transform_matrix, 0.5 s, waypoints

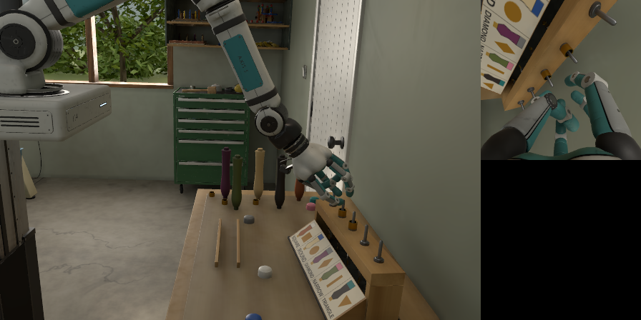R 754 66 1068, 70 -3 -71, 70 -19 69, 38, tips 0 28 101, 23 -8 147, 16 22 146, -16 22 146, -23 -7 147. Base. Camera 494 -889 1418, 1 96 -27, 100 -1 3
matrix: 0.158 0.697 0.700 0.754 0.981 -0.190 -0.032 0.066 0.110 0.692 -0.714 1.068; gripper: 0.038; thumb: 0.000 0.028 0.101; index: 0.023 -0.008 0.147; middle: 0.016 0.022 0.146; ring: -0.016 0.022 0.146; little: -0.023 -0.007 0.147
base: 0.000 0.000 0.000

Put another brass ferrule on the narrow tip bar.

matrix: 0.184 0.837 0.515 0.664 0.955 -0.276 0.107 0.150 0.232 0.472 -0.851 1.069; thumb: 0.000 0.028 0.100; index: 0.024 -0.008 0.147; middle: 0.016 0.021 0.146; ring: -0.016 0.021 0.146
